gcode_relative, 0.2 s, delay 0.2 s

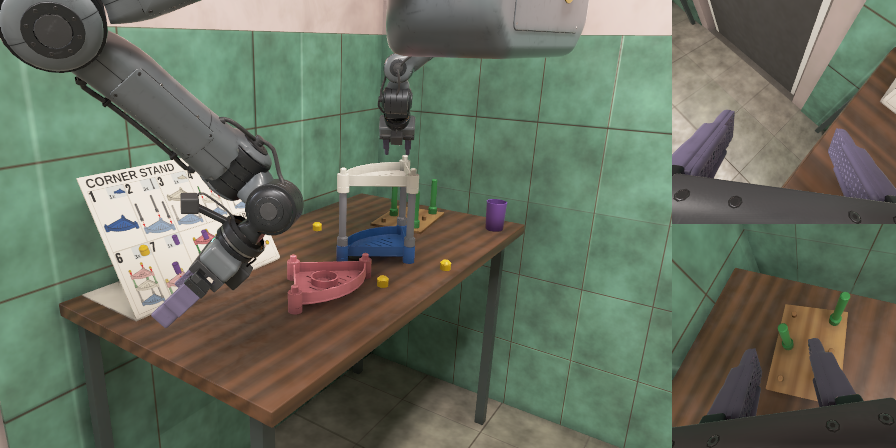R 514 -547 954, 36 -58 -73, -84 -54 1, 48. L 276 364 883, 56 45 -70, 62 -78 0, 94. Base. Camera -385 782 1245, 61 -72 -31, -76 -65 1

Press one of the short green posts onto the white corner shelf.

T1 G91 G1 X13.2 Y-18.9 Z-34.7 A-0.6 B-0.3 C-3.5 S47.9
